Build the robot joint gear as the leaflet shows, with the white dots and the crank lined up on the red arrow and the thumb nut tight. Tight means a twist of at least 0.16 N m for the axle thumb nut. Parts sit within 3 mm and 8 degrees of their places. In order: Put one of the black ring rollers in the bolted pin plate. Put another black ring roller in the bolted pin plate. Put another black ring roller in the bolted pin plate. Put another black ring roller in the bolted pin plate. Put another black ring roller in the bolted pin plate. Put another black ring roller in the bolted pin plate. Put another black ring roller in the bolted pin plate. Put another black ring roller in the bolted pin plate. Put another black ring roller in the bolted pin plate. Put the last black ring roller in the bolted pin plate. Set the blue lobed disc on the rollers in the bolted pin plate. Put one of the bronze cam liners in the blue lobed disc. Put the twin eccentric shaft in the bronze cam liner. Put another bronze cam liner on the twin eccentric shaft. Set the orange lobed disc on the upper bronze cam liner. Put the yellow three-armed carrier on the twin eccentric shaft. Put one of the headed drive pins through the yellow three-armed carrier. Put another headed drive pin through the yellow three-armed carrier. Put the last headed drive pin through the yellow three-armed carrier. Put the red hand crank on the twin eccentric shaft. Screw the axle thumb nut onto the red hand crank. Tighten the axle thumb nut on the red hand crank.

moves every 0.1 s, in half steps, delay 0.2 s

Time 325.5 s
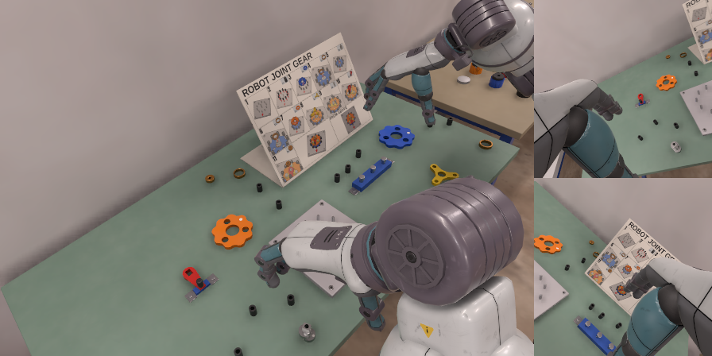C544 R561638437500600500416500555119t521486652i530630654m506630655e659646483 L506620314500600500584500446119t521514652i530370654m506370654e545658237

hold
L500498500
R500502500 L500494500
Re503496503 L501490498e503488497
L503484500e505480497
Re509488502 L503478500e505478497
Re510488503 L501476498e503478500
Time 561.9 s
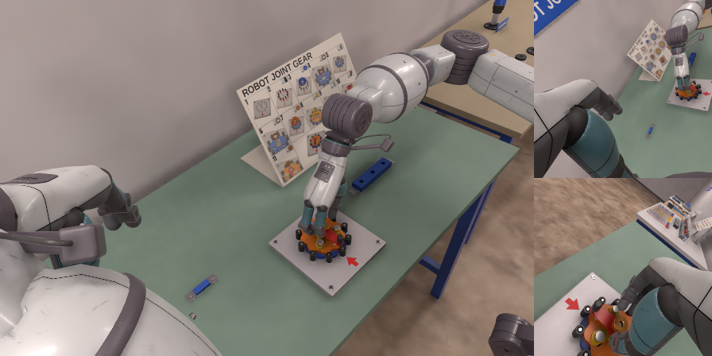C544 R515682394500600500438500421038t522529653i530587655m506587655e613638491 L449584304500600500508500400119t521514652i530370654m506370654e512614249

R500508500
R500510500
R500510500
R500506500
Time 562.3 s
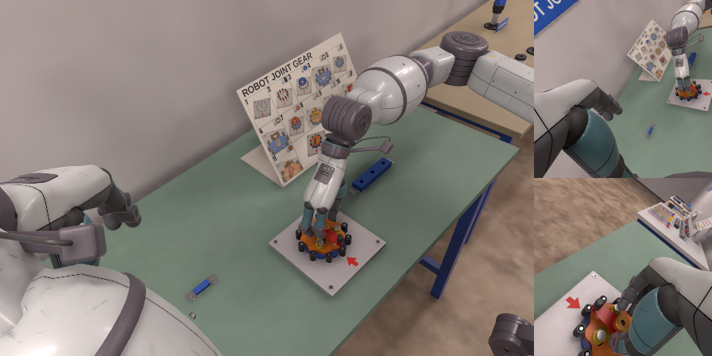C544 R515684394500600500439500421038t522529653i530587655m506587655e613640491 L449584304500600500508500400119t521514652i530370654m506370654e512614249

hold
hold
R500500500t500502500i500498500m500498500
R500502500t500505500i500495500m500495500
Rt500505500m500495500
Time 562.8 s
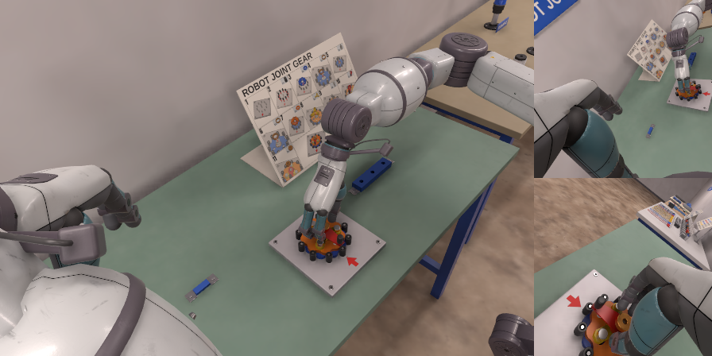C544 R515685394500600500439500421037t522529653i530587655m506587655e613640491 L449584304500600500508500400119t521514652i530370654m506370654e512614249

Rt500505500i500495500m500495500
Rt500504500i500495500m500495500
Rt499504500i500495500m500495500
Rt499505500i500495500m500494500
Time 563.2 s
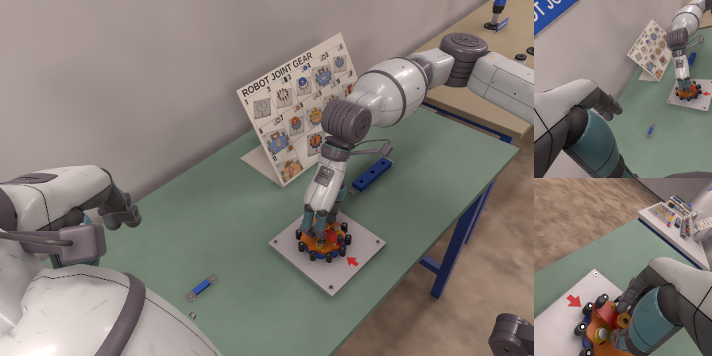C544 R515686394500600500439500421025t522535653i530580655m506580655e613640491 L449584304500600500508500400119t521514652i530370654m506370654e512614249

Rt500505500i500499500m500499500
Rt501513496i500492497m500495497
Rt503526491i500483494m500491496
Rt504536485i499476491m501487494
R500500500t503532487i499479492m501488495
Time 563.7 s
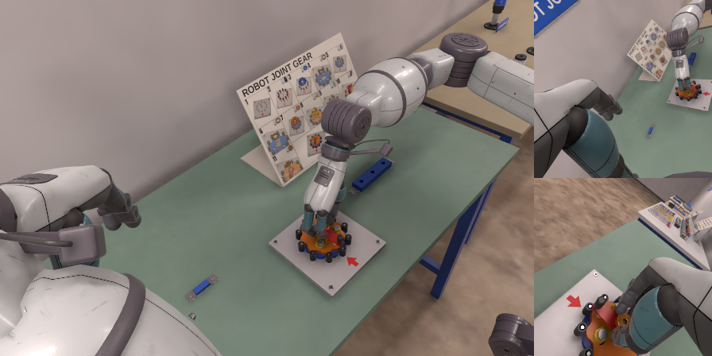C544 R515686394500600500439500421019t522539653i530577654m506578655e613640491 L449584304500600500508500400119t521514652i530370654m506370654e512614249

Rt502526491i499483494m501489496
Rt502528490i500481494
R498500499500502500500t502524491i500483494
R498500499500518500500e504486501
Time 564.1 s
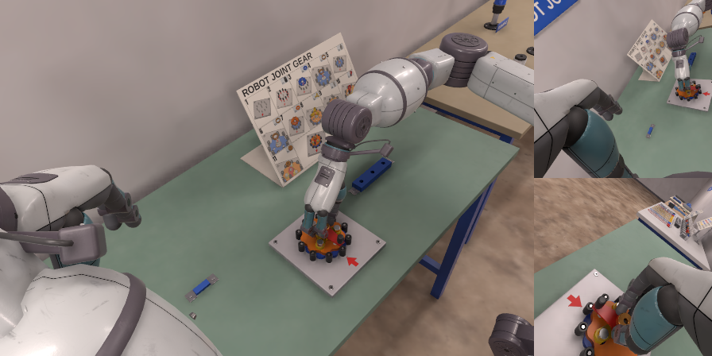C544 R515686394500600500439500421017t522540653i530576654m506578654e613640492 L449584304500600500508500400119t521514652i530370654m506370654e512614249

R498502499500534500500i499484494m501490496
R498500499500542500500t502525491e512470505
R500500500500542500500t503528490m500489496
R499500502500542500500t503526491
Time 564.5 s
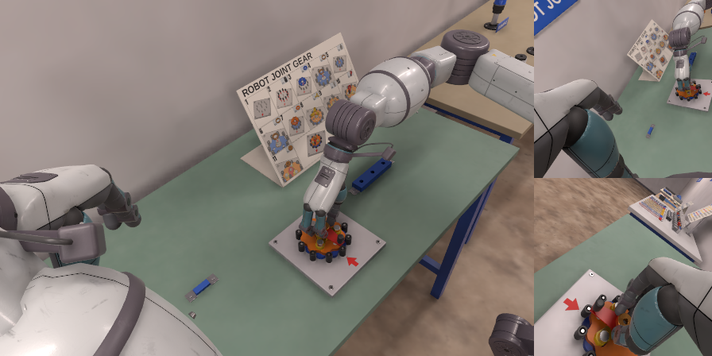C544 R515686393500600499427500432016t522539653i531574654m506578655e614636492 L449584304500600500508500400119t521514652i530370654m506370654e512614249

R497500503499540502500t505529490i498486495m500487495e503472497
R496500502500526503500t507532488i498483494m501486494
R497500503502512501500t508535486i498481493m501485494
hold
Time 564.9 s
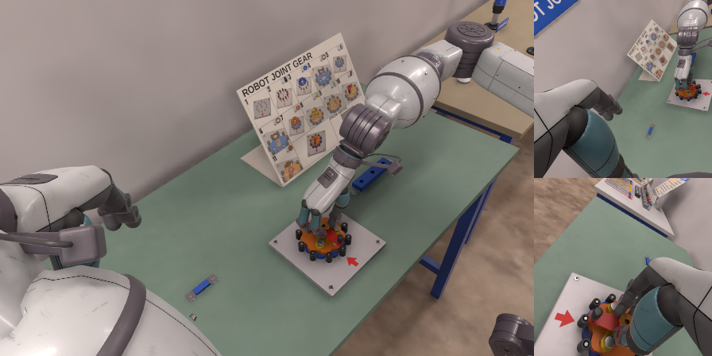C544 R515686393500600499411499455016t519540653i531573654m505578655e615631492 L449584304500600500508500400119t521514652i530370654m506370654e512614249

hold
R496500505500518500500t509535485
R496500505500532500500
R496500505500526500500
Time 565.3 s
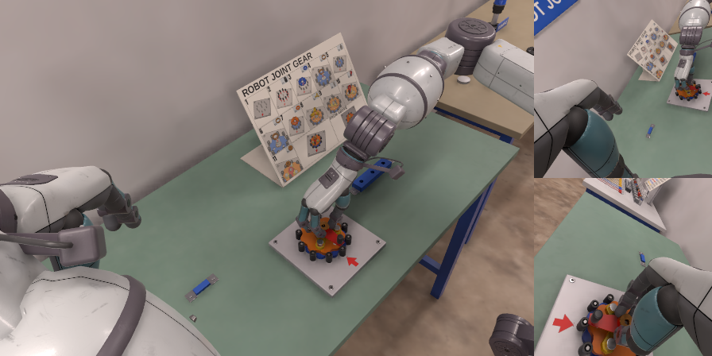C544 R515686393500600499409499458015t518540653i530573654m505578655e615631491 L449585304500600500508500400119t521514652i530370654m506370654e512614249

hold
Rt511535486i499482492m502484493
hold
Rt509527491i499487495m501488495
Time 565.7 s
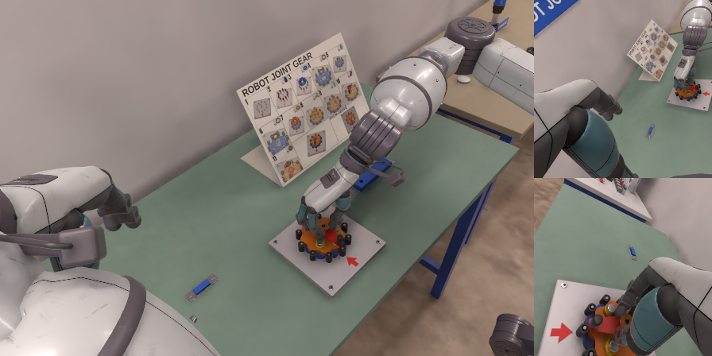C544 R515686393500600498404499471015t518540652i530572654m505579655e614630491 L449584303500600500508500400119t521514652i530370654m506370654e512614249

R497500503501498498500t502510498i499496499m500496499
R499500502501496498500t499500500i499500500m499500500
R499500502500494500500t499500500i499501500m499501500
R499502502500494500500t500500499
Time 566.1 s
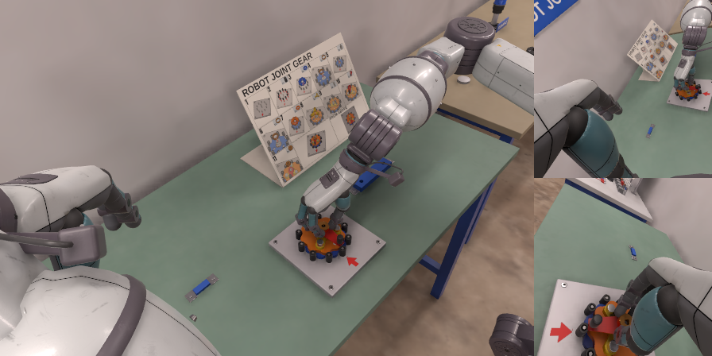C544 R514686393500600499405500470018t518538653i531573654m505579655e614630491 L449584304500600500508500400119t521514652i530370654m506370654e512614249

R499502502500494500500t500500499i500501500m500501500
R499496502t500498499i500503500m500503500
R499476502t502494500i500509500m501507499
R500452503501504498500t503490500i499514500m501509499
